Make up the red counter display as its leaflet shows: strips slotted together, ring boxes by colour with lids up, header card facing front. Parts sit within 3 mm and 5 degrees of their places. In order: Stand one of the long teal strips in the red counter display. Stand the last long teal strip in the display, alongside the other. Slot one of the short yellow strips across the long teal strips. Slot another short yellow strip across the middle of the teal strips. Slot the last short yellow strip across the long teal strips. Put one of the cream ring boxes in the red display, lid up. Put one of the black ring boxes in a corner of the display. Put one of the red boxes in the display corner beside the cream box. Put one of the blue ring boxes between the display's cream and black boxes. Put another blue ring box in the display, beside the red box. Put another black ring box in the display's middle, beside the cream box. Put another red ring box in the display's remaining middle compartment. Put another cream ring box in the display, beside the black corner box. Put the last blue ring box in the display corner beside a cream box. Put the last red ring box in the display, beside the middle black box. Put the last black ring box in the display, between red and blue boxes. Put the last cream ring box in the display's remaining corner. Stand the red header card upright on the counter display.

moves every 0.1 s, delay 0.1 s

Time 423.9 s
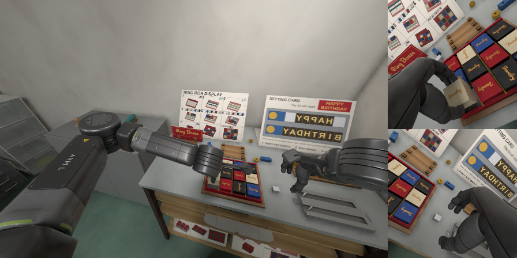C535 R576592310499600500526501597054t515512624i524581626m507581625r490540566l479539560e632543237 L519615330505600503475504403043t515483624i524425625m507425625r490457556l478458550e432556321 E515531

L493509496506500488500
L494508496
L496506497500500500500e498501500
L500505500497500507500
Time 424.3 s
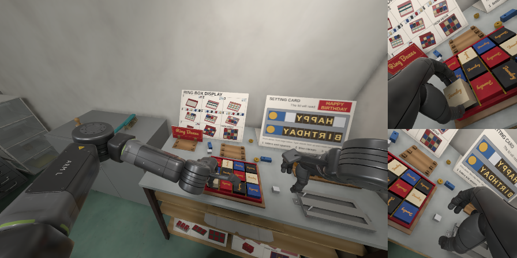C535 R576592310499600500526501597054t515512624i524581626m507581625r490540566l479539560e633543237 L518618329517598510476514404043t515483624i524425625m507425625r490457556l478458550e428561320 E515531

L505504503494500511500
L507504503493500512500
L505503502494500510500t501493499i500503500m499504499
L502501501497500506500t500498500i500501500m500501500
